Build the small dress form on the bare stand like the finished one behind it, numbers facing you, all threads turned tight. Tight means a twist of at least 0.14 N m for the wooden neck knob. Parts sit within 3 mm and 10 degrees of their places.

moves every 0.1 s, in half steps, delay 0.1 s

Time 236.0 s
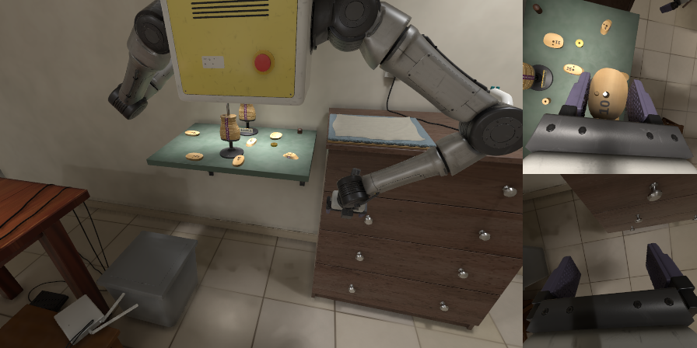C531 R565641425514582556597500475094e619552381 L465551515563576484475500403052e376560489

L498516500
L500518500
L500518500
L500518500
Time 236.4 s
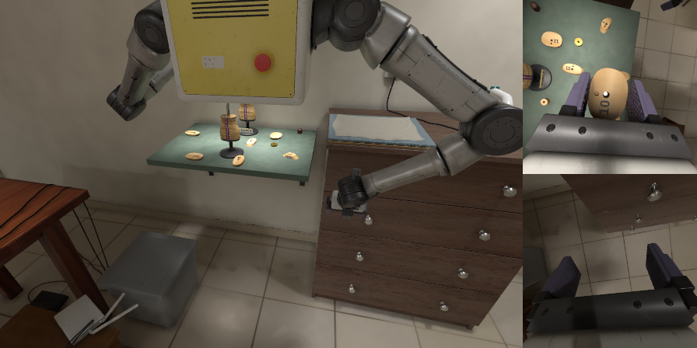C531 R565641425514582556597500475094e619552381 L464554515563576484475500403052e375561487

L500518500
L500512500
hold
hold
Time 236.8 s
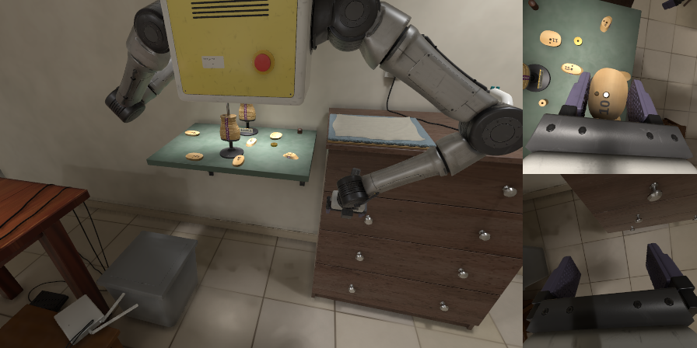C531 R565641425514582556597500475094e619552381 L464557515563576484475501403052e375562485

L502504502
L506502502
L504504500500502502500
L500502498
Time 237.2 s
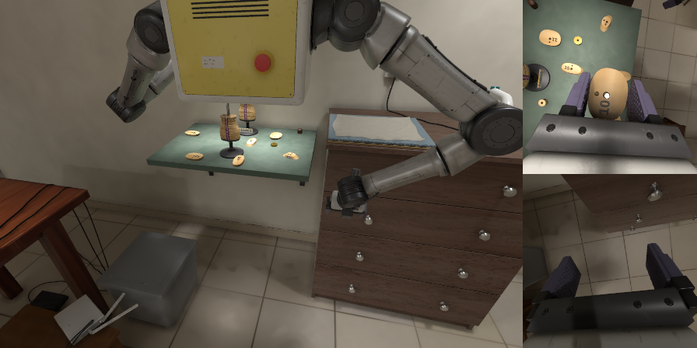C531 R565641425514582556597500475094e619552381 L465557516562577484475500403052e375562485

L498502498
hold
L500500500
hold
L500504500
